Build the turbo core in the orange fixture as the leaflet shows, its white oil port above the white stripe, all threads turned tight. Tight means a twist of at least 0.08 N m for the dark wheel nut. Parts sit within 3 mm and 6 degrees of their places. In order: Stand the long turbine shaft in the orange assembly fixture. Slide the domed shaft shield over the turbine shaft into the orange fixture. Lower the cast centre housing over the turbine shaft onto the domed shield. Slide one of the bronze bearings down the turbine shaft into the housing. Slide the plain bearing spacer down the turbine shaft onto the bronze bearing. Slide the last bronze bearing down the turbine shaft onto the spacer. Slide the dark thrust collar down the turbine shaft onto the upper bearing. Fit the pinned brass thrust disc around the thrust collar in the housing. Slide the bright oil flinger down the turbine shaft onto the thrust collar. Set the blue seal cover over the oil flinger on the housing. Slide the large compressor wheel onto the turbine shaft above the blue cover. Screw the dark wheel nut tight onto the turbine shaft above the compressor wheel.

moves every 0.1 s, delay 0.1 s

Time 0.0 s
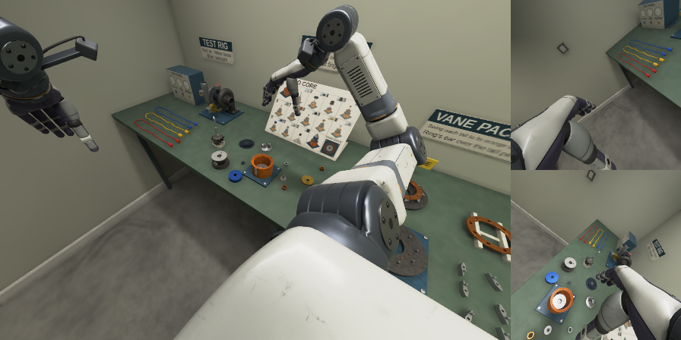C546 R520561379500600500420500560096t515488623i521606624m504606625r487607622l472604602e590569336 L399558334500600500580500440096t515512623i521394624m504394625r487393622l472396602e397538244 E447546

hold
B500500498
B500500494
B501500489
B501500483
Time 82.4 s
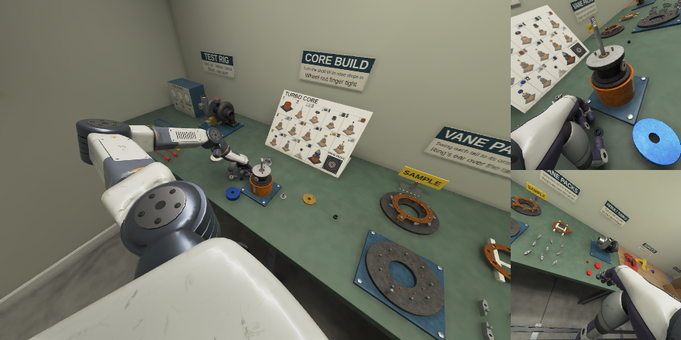C543 R631562160500600500584500554096t515488623i521606624m504606625r487607622l472604602e566570109 L484638385505597476403500477017t517476606i517430608m507457574r490460566l479461559e410558338 E557543

L500511500
L500507500
L500503500
hold
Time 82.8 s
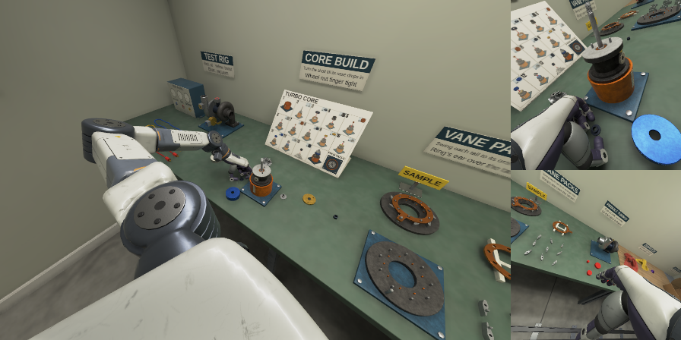C543 R631562160500600500584500554096t515488623i521606624m504606625r487607622l472604602e566570109 L484642385505597476403500477017t517476606i517430608m507457574r490460566l479461559e411558339 E557543

hold
L500501500
hold
Lt500495500i500505500
hold
L500501500500500499500
Li500505500
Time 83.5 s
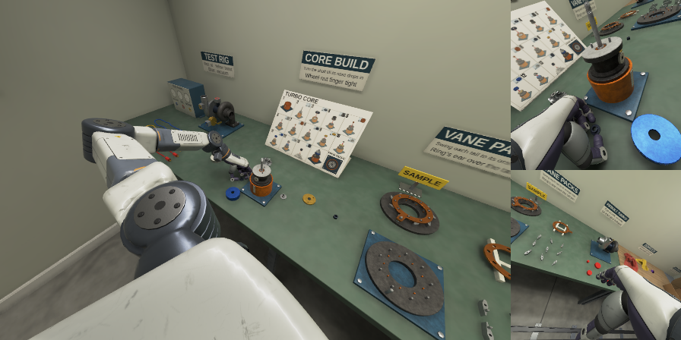C543 R631562160500600500584500554096t515488623i521606624m504606625r487607622l472604602e566570109 L484642385505597476403500477012t517472606i517434608m507457574r490460566l479461559e411558339 E557543

hold
Lt500503500i501505500
Li501505500
Lt500503501i501505500
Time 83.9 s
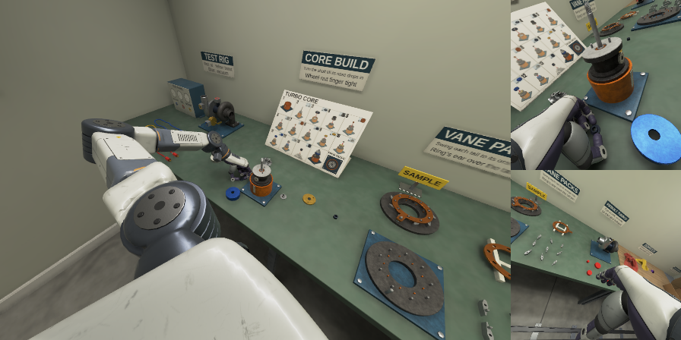C543 R631562160500600500584500554096t515488623i521606624m504606625r487607622l472604602e566570109 L484642385506597476403500477009t517472606i518439608m507457574r490460566l479461559e411558339 E557543

Li501505500
Li500505500
Lt500499500i500501499m500500499
Lt500496499i500502498m500500497r500500497l500499498
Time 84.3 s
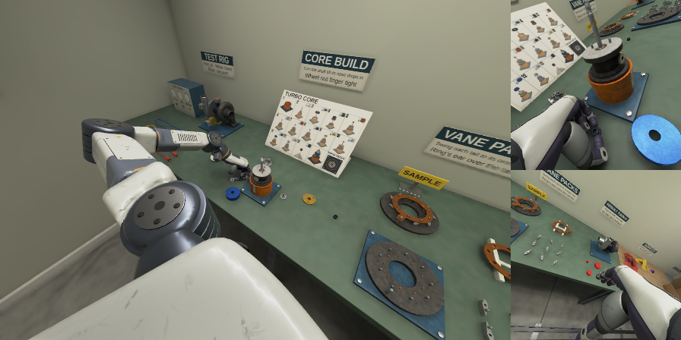C543 R631562160500600500584500554096t515488623i521606624m504606625r487607622l472604602e566570109 L485642385506597476403501477009t517474606i519444608m507457574r490460566l479461559e411558339 E557543

L500499500l500500497
L500495500t500496499i501504498m500500497
L500491500m500500497r500500497l501500498
L500488500t500498499i501504498m500500497l501499498
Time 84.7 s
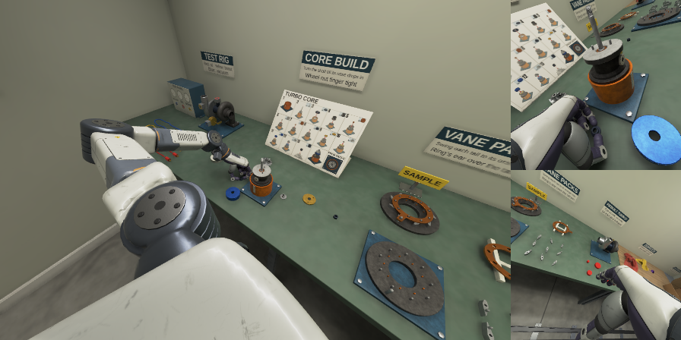C543 R631562160500600500584500554096t515488623i521606624m504606625r487607622l472604602e566570109 L484641385506597476403500477008t518472607i519442608m507457571r490460563l479461557e411558338 E557543

L501481499500501500500t499499499i500504498m500500497r500499497
L501473499500503500500l500499499
L503462498500506500500
L506452496500509500500r499500500
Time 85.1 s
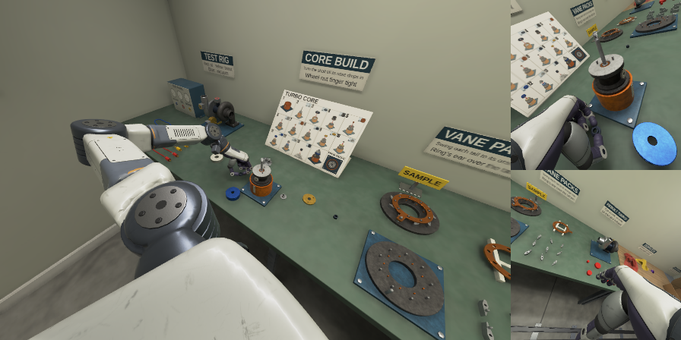C543 R631562160500600500584500554096t515488623i521606624m504606625r487607622l472604602e566570109 L485632385505597476402501480008t517472607i518442608m507457568r491459560l479460555e409557337 E557543

L511448493500511500500
L515447490500512500500
L521451486499513500500t500498498
L526454482499513500500i501505498e511501512
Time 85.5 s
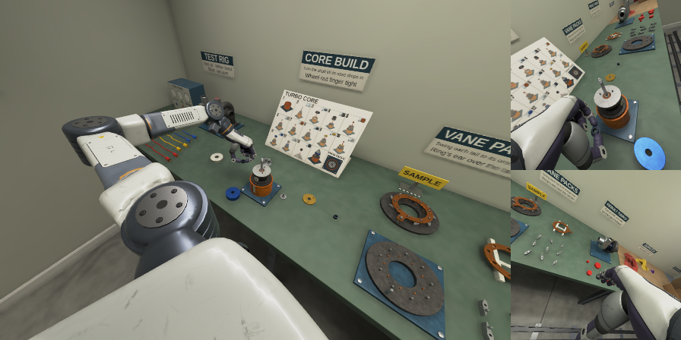C543 R631562160500600500584500554096t515488623i521606624m504606625r487607622l472604602e566570109 L489610382502597476400501495008t517472607i518442608m507457568r490459560l479460555e408556336 E557543

L530462479500511500500m500499499r500499499l500500499e512502513
L531473478500509500500m500499498
L526486482500506500500t500499499i501504498m500500499
L518496488499503500500
